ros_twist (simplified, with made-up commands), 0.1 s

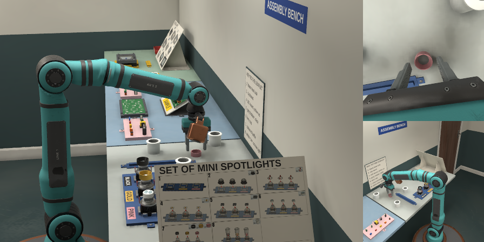R 607 46 35, 0 0 -100, 100 -7 0, 59. Base. Camera 118 -1952 858, 20 92 -33, 98 -21 -1

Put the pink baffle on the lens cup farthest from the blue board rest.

twist: {linear: {x: -0.003, y: 0.001, z: -0.043}, angular: {x: 0.00, y: 0.00, z: 0.00}}
gripper: {position: 0.059}
cmd_vel: {linear: {x: 0.000, y: 0.000}, angular: {z: 0.00}}
